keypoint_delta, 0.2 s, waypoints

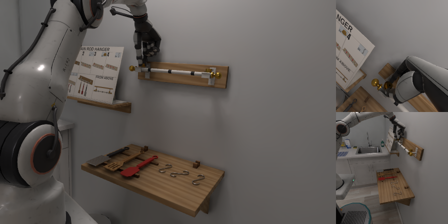R -125 -16 1085, 0 100 0, 34 -1 94, 7, tips 22 46 177, 22 87 179, 9 63 98, -14 59 88, -30 58 79. Base. Camera 448, 1 20 98, 100 -7 0

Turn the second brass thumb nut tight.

R499500500499500496502500505t503498499i500502499m500500499r500500499l500500500 B500500500
